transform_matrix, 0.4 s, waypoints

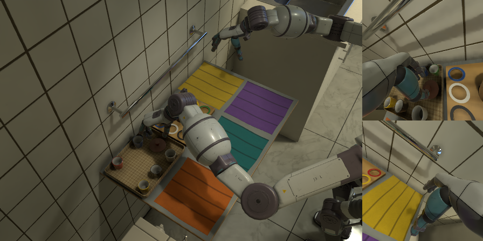R 833 -159 167, 0 0 -100, 100 0 0, 119, tips 21 -14 152, 30 130 154, 6 130 155. L 886 381 94, -1 0 -100, -89 -46 1, 42, tips 21 -26 153, 30 -89 154, 5 -89 154. Base. Camera 310 1066 1278, 35 -52 -78, -85 -52 -2
right matrix: 0.000 1.000 0.001 0.833 1.000 0.000 0.000 -0.159 0.000 0.001 -1.000 0.167; gripper: 0.119; thumb: 0.021 -0.014 0.152; index: 0.030 0.130 0.154; middle: 0.006 0.130 0.155
left matrix: 0.462 -0.887 -0.008 0.886 -0.887 -0.462 0.001 0.381 -0.004 0.007 -1.000 0.094; gripper: 0.042; thumb: 0.021 -0.026 0.153; index: 0.030 -0.089 0.154; middle: 0.005 -0.089 0.154
base: 0.000 0.000 0.000

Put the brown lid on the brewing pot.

right matrix: 0.000 1.000 0.001 0.833 1.000 0.000 0.000 -0.160 0.000 0.001 -1.000 0.166
left matrix: 0.461 -0.887 -0.005 0.888 -0.887 -0.461 0.004 0.385 -0.006 0.002 -1.000 0.039
